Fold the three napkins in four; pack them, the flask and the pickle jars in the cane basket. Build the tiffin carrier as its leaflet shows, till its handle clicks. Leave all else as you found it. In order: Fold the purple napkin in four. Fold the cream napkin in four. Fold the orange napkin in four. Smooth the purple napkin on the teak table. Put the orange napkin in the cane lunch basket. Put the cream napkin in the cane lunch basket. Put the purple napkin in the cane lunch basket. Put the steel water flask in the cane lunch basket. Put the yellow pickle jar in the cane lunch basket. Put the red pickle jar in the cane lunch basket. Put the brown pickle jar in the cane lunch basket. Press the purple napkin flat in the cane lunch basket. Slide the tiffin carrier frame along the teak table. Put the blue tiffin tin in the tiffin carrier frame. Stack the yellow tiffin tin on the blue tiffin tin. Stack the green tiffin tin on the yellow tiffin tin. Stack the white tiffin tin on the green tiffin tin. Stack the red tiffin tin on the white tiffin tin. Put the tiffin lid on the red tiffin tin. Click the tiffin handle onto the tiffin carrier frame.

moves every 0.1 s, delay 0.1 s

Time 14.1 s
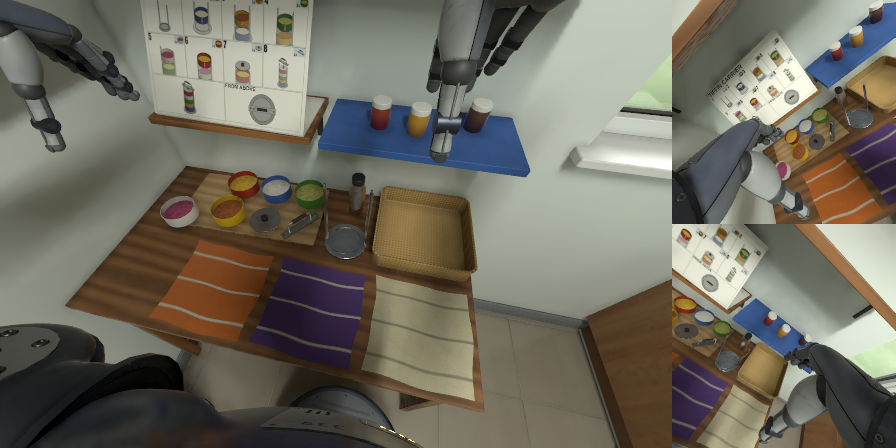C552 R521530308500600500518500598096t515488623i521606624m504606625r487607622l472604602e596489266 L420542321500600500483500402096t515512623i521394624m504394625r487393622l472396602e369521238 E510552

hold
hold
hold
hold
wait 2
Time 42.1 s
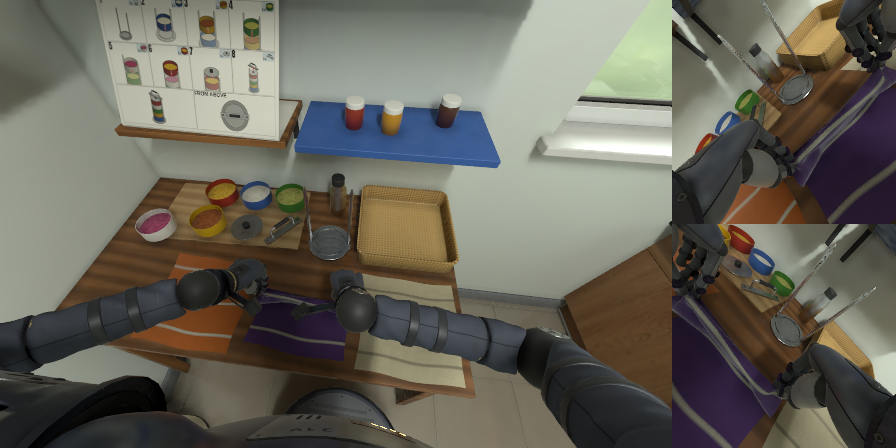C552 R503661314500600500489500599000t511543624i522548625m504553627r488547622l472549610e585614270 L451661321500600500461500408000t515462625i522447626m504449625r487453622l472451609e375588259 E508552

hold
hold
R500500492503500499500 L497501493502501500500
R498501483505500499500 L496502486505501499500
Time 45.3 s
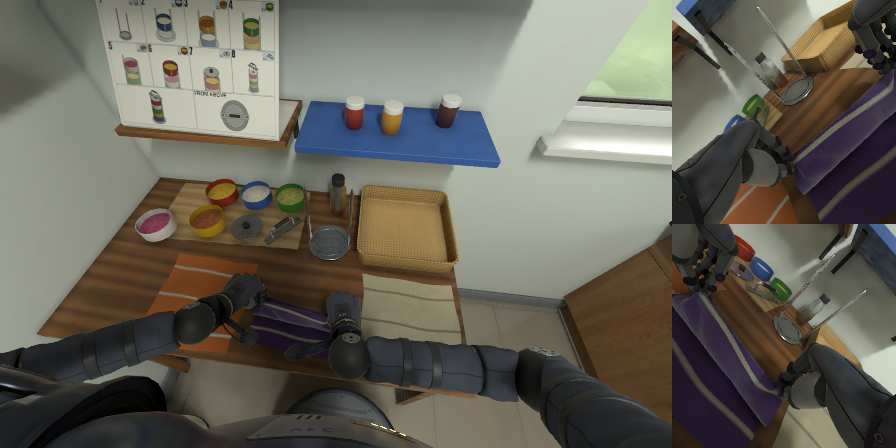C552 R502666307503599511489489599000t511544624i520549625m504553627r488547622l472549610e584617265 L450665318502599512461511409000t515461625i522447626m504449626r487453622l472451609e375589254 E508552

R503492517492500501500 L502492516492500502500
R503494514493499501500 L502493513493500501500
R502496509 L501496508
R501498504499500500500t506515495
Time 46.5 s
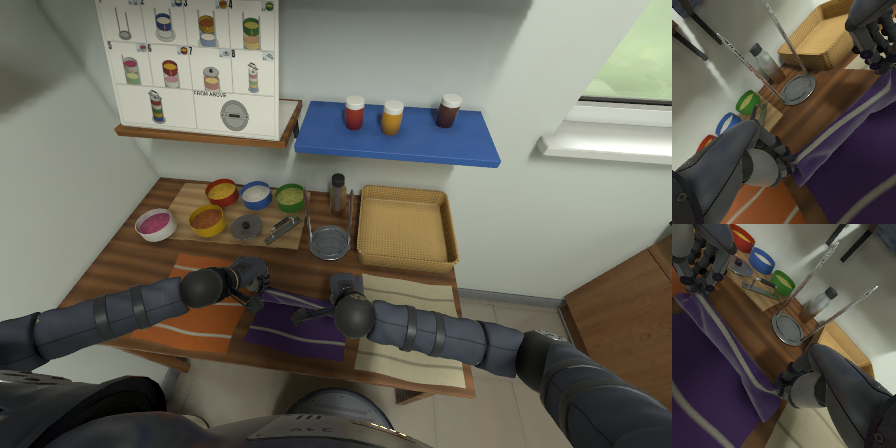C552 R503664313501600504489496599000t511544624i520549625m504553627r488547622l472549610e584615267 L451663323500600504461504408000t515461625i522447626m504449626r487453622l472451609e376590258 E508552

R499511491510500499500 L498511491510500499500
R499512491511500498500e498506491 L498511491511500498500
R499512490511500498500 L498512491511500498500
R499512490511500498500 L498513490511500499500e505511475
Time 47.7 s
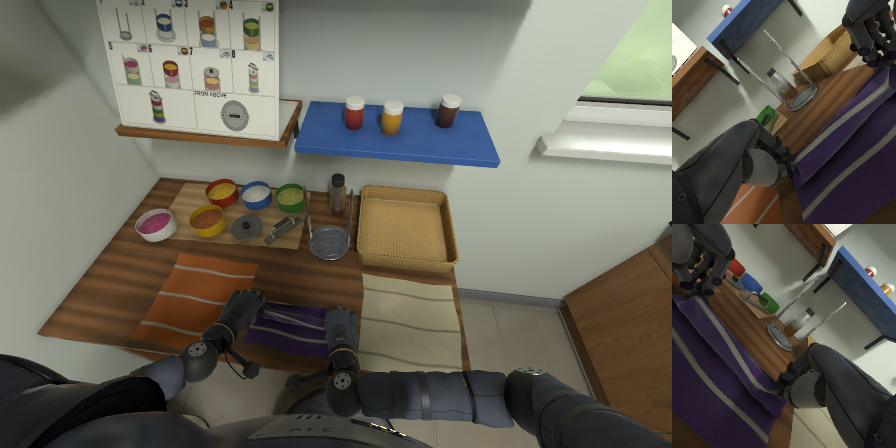C552 R501675304506591541488460591000t511543624i520549625m504553627r488547622l472549610e580622256 L450675314506591542461541417000t515461625i522447626m504449626r487453622l472451609e384602229 E508552

hold
R500500501498500500500t505513495i500492497m501494497r500502500l500501500 L500499501498500501500t501484494i499510496m501503498r500499500l500499501
R500499501495500501500t505501498i501503500m500503498r499510501l499506501 L500498501495500501500t501496498i499500499m500494500r499490501l498491502
R501498501493500501500t504484500i501521502m500515499r499518501l498518501 L500498502493500501500t500512499i499486500m500483500r499481501l499482502
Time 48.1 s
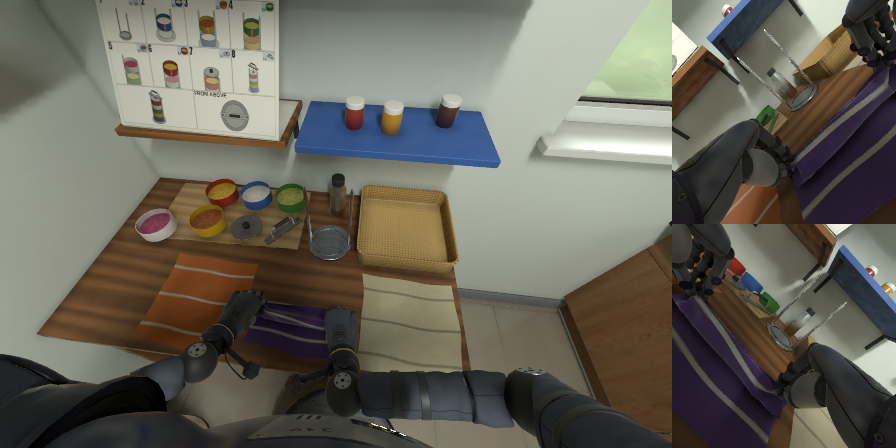C552 R501675305506592539488462592000t511543624i521548625m504553627r488548622l472549610e581622257 L449675315506592540461539416000t515461625i522446626m504448626r487452622l472450609e382601232 E508552

R501499502492500501500t504477500i500526501m500520499r499525500l500525500 L500498502492500501500t500520499i499480499m500483499r500472501l500475500
R500499502492500501500t503476501i499523499m500518500r501519499l501521499 L501498501491500501500t500521500i500481499m500482500r501481499l502482499
R500498501492500501500t501487500i500511498r501511499l502511499 L501498500491500501500t500513500i500489499m500490500
R500498501492499501500i500503499m500503499r501504499l501505499e503496508 L501498500492500501500t500505500l501496499
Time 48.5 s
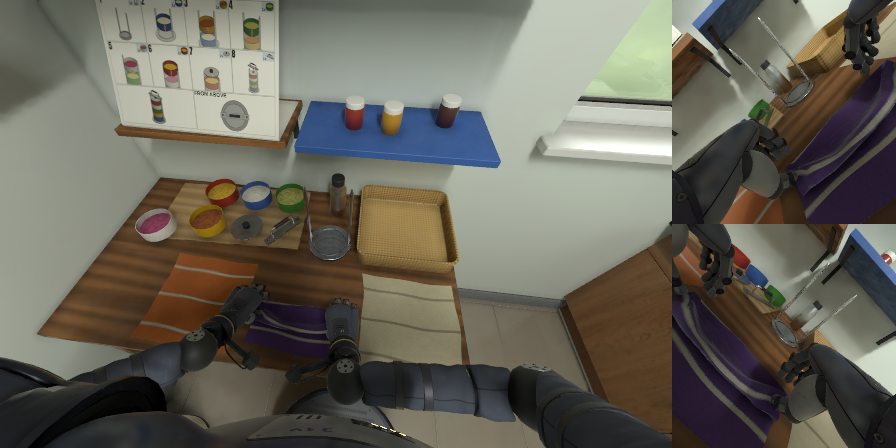C552 R501675305505596528488472595037t515521624i521573625m504573626r487572622l472574610e582621258 L450674315504596528461527412036t515479624i521427625m504428625r487426622l472426610e378597241 E508552

R500498501494499501500 L501499500494500501500t500501500
R500499501497500501500 L500499501496500501500
Li500501500
hold
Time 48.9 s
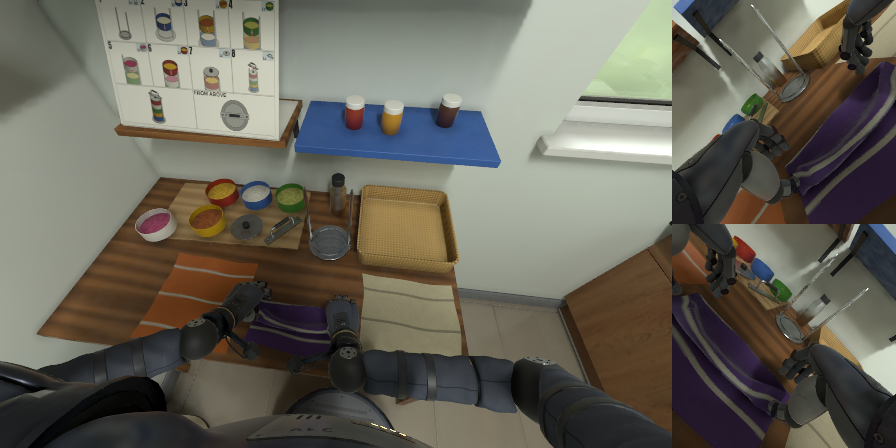C552 R501674305503598521488479597041t515519624i521574625m504574625r488575621l472577609e583620260 L449674315503598520461520410041t515481624i521425625m504425625r488425622l472424609e377595245 E508552

hold
hold
R500501495497501500500i500501500m500501500l500499500 L499501495498499500500
R499501489495503501500t500505500i500499500m500499500r500499500 L498502489495498500500r500501500l500501500
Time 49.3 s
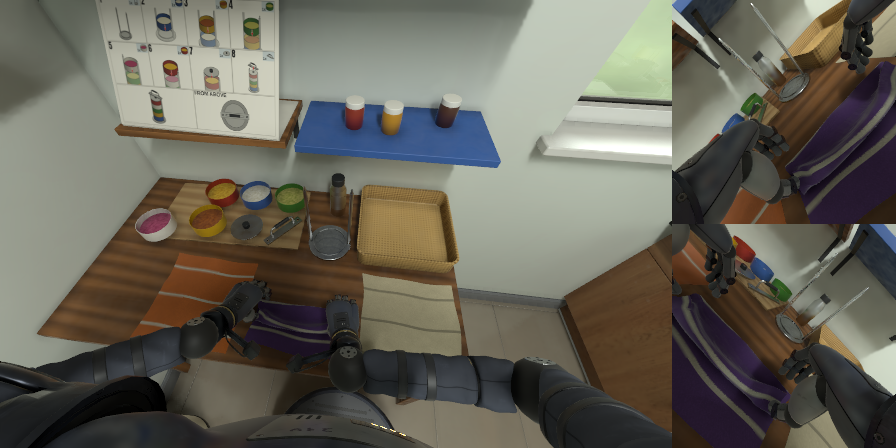C552 R501674305503598521488480597041t515519624i521574625m504574625r488575621l472577609e583620259 L449674314503598520461519410040t515481624i521426625m504425625r488425622l472424609e377595245 E508552

R499501485494504501500t500502500 L496502485494498501500t500495500i500502500m500502500
R499502484492504501500t500504500m500499500r500498500l500498500 L496502484493498501500t500498500r500502500
R499503483492504501500t500499500i500498500m500498500 L496503483492497500500t500496500r500501500
R499503483492504502500t500503500i500499500m500500501 L496503483492497501500t500501500i500499500r500501500l500501500
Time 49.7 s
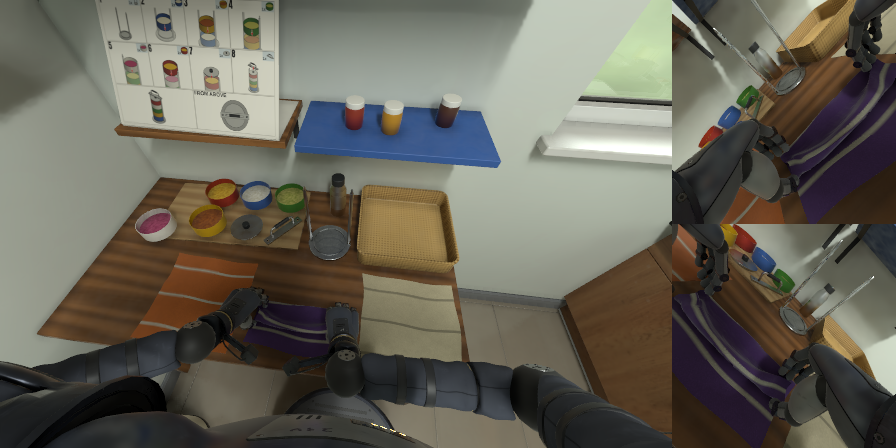C552 R501675298502599510494490599036t515522624i521574625m504574625r488573621l472575609e581622256 L448675308501599511464510407036t515478624i521428625m504427625r488427622l472424609e375592245 E508552

R499504485492504502500t499499500i500499500m500498500e498502496 L496505485493497501500t500496500i500502500m500501500
R499507487494503501500t500504500i500499500m501500500 L497508488494498501500t499501500i500501500
R499512492497502500500t500499500m500499500 L498512494496499500500i500501500
R500515497t500504499i500499500m500499500 L499514499
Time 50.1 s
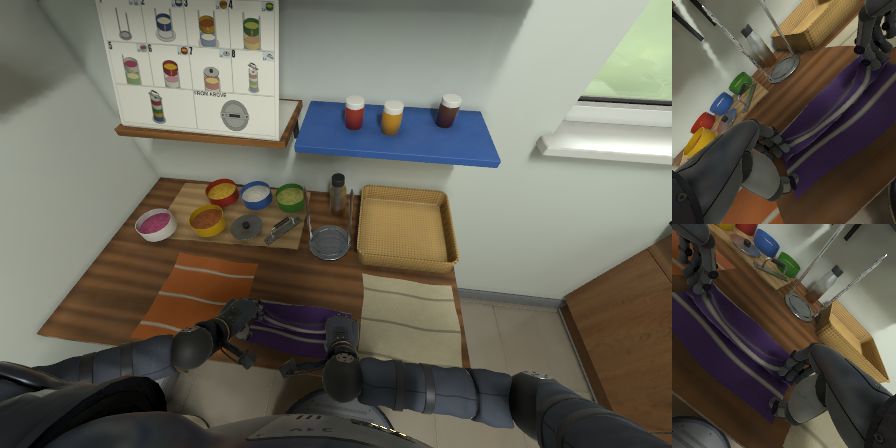C552 R500678291500600500500500600034t515524624i521572625m504572625r488573621l472575609e580623254 L446678301500600501467501406034t515477624i521429625m504428625r488427621l472425609e375592245 E508552

R500510500t500498500 L500510500t500501500
R500504500
hold
hold
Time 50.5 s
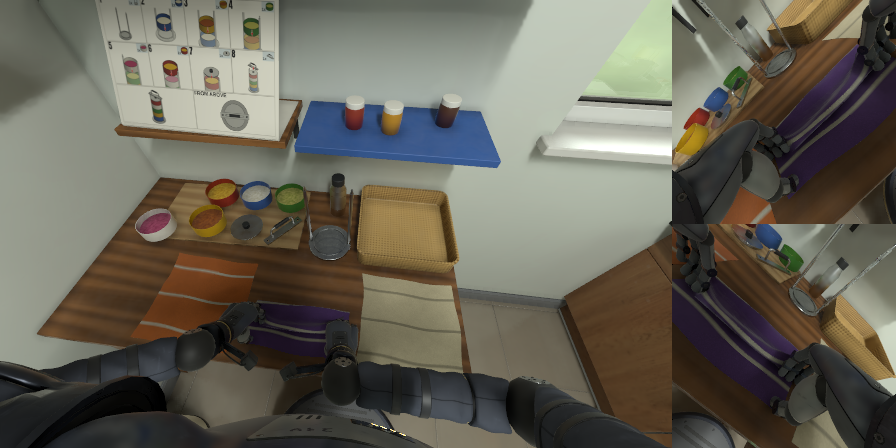C552 R500681291501600500500500600034t515523624i521571625m504572625r488573621l472575609e580624253 L446681301500600500467500406035t515478624i521428625m504428625r488427621l472425609e376593244 E508552

hold
R500501500 L500501500
R500502500 L500502500i500499500
R500502500 L500503500
L500503500
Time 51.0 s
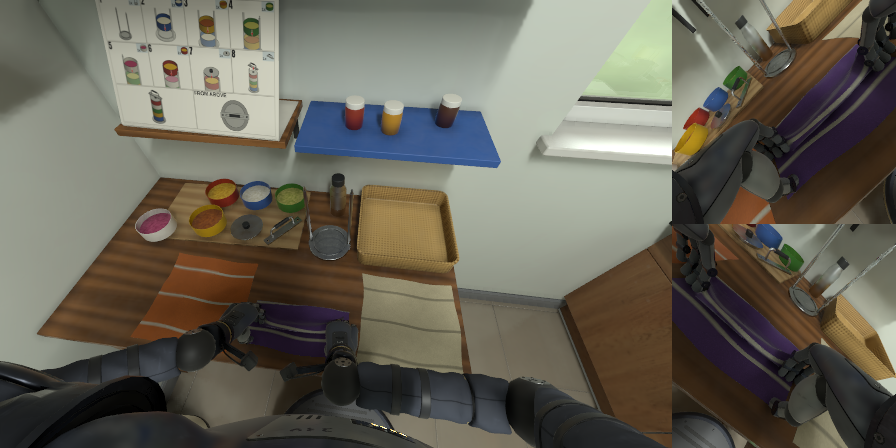C552 R500682291501600500500500600034t515522624i521571625m504572625r488573621l472575609e580624253 L446682302500600500467501406035t515478624i521428625m504429625r488427621l472425609e376594244 E508552

R500501500 L500503499
R500502500 Li500499501
hold
R501503500t500503500i500497500m500496500r500497500l500496500 Lt500496500i500503500m500503500r500504500l501504500
Rt500504500r500496500l500495500 Li500505500m500504500r500505500l501505500
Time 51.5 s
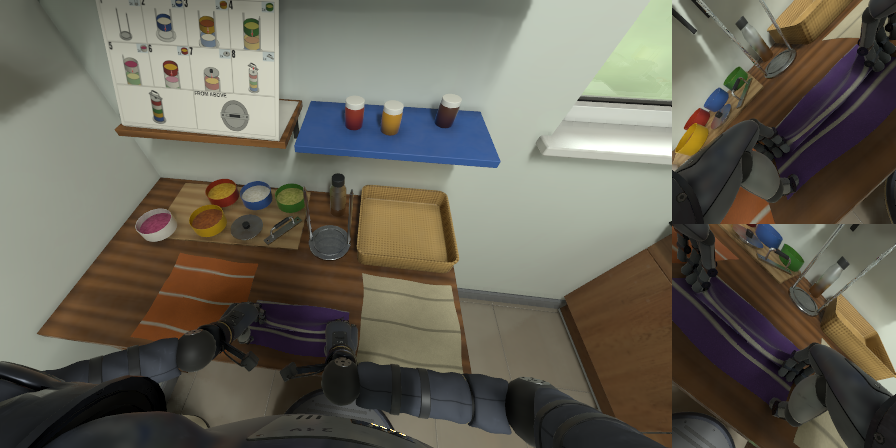C552 R500682291500600500500500600034t515522624i521571625m504571625r488572621l472574609e580624253 L446682302501600501467501406034t515478624i521429625m504429625r488428621l472426609e376594244 E508552

R501502500i500497500m500496500r500496500l500495500 Lt500496500m500505500r500505500l500505500
Ri500497500m500496500r500496500l500495500 Lt500496500i500505500m500504500r500505500l500505500
R501502501500500500500t500504500i500497500m500496500r500496500l500495500 Lt500496500i500505500m500504500r500505500l500505500
Ri500497500m500496500r500496500l500495500 Lt500496500i500505500m500505500r500505500l500505500
